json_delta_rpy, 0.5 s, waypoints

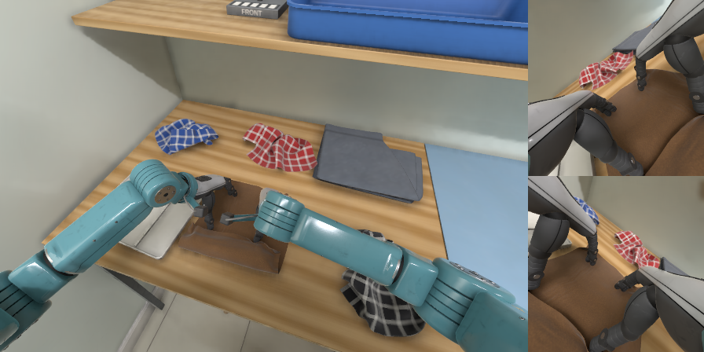R 469 66 798, -2 19 -98, 100 -3 -2, 96, tips 16 -9 123, 21 100 126, 4 107 125. L 487 174 798, -6 -17 -98, -96 27 2, 96, tips 16 10 124, 21 -104 125, 4 -105 125. Base. Head 9 49. Camera 159 12 1323, 65 10 -75, 15 -99 0

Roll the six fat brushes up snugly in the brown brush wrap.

{"right": {"position": {"x": 17.9, "y": -3.1, "z": 8.2}, "rotation": {"roll": 0.1, "pitch": 0.5, "yaw": 0.0}, "thumb": {"thumb_x": -0.5, "thumb_y": -2.4, "thumb_z": 1.1}, "index": {"index_x": 0.2, "index_y": 4.2, "index_z": -0.8}, "middle": {"middle_x": 0.0, "middle_y": -1.5, "middle_z": 1.0}}, "left": {"position": {"x": 17.8, "y": -2.5, "z": 8.6}, "rotation": {"roll": 0.1, "pitch": 0.4, "yaw": 0.0}, "thumb": {"thumb_x": -0.1, "thumb_y": 0.1, "thumb_z": -0.1}, "index": {"index_x": -0.1, "index_y": 0.2, "index_z": -0.4}, "middle": {"middle_x": -0.3, "middle_y": 1.4, "middle_z": 0.3}}}
